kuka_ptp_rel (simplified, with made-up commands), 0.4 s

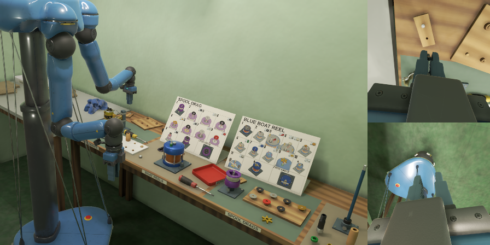R joints 34 -9 121 0 -112 -14, 317 -378 130, 0 0 -100, -35 -94 0, 24. L joints 66 21 81 0 -102 -18, 278 655 115, 0 0 -100, 74 -67 0, 8. Torso joints 749. Base. Camera 491 -1579 862, 8 93 -36, 100 -5 8

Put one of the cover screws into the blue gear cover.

R: PTP_REL {A1 0.14, A2 0.03, A3 -0.07, A4 0.04, A5 0.03, A6 -0.12}
L: PTP_REL {A1 -3.37, A2 -2.15, A3 7.96, A4 0.00, A5 -5.77, A6 3.38}
L: GRIP(0.0)
